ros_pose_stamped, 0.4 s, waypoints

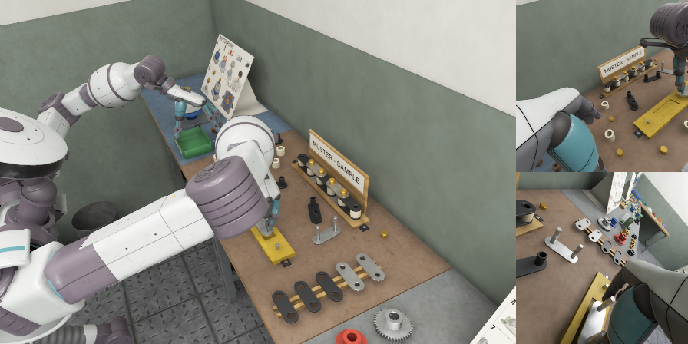R 690 -66 913, -18 5 -98, 2 -100 -5, 47, tips 22 11 153, 22 101 155, 9 56 79. L 634 329 1025, -6 -25 -97, -97 25 -1, 119, tips 22 14 152, 30 -130 154, 6 -130 154. Base. Camera 391 -887 1693, 28 77 -58, 91 -41 -10
right_pose: {position: {x: 0.6899, y: -0.0660, z: 0.9127}, orientation: {x: -0.996, y: -0.013, z: 0.089, w: 0.026}}
right_gripper: {position: 0.0470}
right_thumb: {thumb_x: 0.0219, thumb_y: 0.0113, thumb_z: 0.1534}
right_index: {index_x: 0.0218, index_y: 0.1014, index_z: 0.1545}
right_middle: {middle_x: 0.0086, middle_y: 0.0558, middle_z: 0.0786}
left_pose: {position: {x: 0.6338, y: 0.3289, z: 1.0252}, orientation: {x: 0.605, y: -0.785, z: 0.082, w: 0.101}}
left_gripper: {position: 0.1190}
left_thumb: {thumb_x: 0.0215, thumb_y: 0.0136, thumb_z: 0.1519}
left_index: {index_x: 0.0299, index_y: -0.1296, index_z: 0.1536}
left_middle: {middle_x: 0.0058, middle_y: -0.1301, middle_z: 0.1545}
base: {forward: 0.0000, left: 0.0000, turn_left: 0.000}

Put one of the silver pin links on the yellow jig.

right_pose: {position: {x: 0.6923, y: -0.0674, z: 0.9104}, orientation: {x: -0.994, y: -0.008, z: 0.103, w: 0.027}}
right_gripper: {position: 0.0319}
right_thumb: {thumb_x: 0.0215, thumb_y: 0.0217, thumb_z: 0.1527}
right_index: {index_x: 0.0222, index_y: 0.0916, index_z: 0.1539}
right_middle: {middle_x: 0.0086, middle_y: 0.0558, middle_z: 0.0785}
left_pose: {position: {x: 0.6339, y: 0.3288, z: 1.0250}, orientation: {x: 0.605, y: -0.785, z: 0.082, w: 0.102}}
base: {forward: 0.0000, left: -0.0001, turn_left: 0.000}
